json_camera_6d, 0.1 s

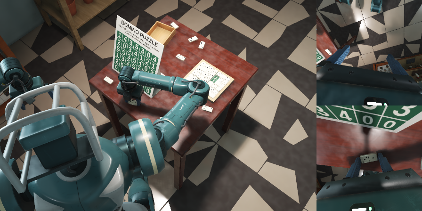R -121 -20 1341, 4 51 86, 94 27 -20, 51. L -467 -13 1095, 4 50 86, -95 29 -12, 110. Base. Camera 1879, -4 -50 -86
{"right": {"position": [-0.121, -0.020, 1.341], "rotation": [0.336, -0.819, 0.466, 0.941, 0.271, -0.204], "gripper": 0.051}, "left": {"position": [-0.467, -0.013, 1.095], "rotation": [0.307, 0.816, -0.490, -0.951, 0.287, -0.119], "gripper": 0.110}, "base": [0.000, 0.000, 0.000]}

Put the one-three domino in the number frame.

{"right": {"position": [-0.122, -0.020, 1.341], "rotation": [0.336, -0.819, 0.466, 0.941, 0.271, -0.203], "gripper": 0.039}, "left": {"position": [-0.467, -0.013, 1.095], "rotation": [0.307, 0.816, -0.490, -0.951, 0.286, -0.119], "gripper": 0.110}, "base": [0.000, 0.000, 0.000]}
